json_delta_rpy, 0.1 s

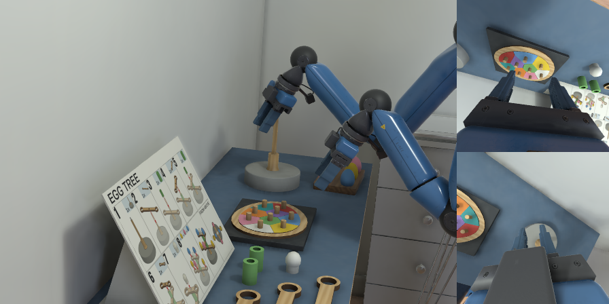R 627 -178 204, 47 4 -88, 61 -73 30, 28. L 417 94 156, 49 0 -87, -12 99 -7, 70. Base. Camera 264 1714 686, 23 -93 -28, -97 -25 5

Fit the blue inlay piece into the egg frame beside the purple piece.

{"done": true}
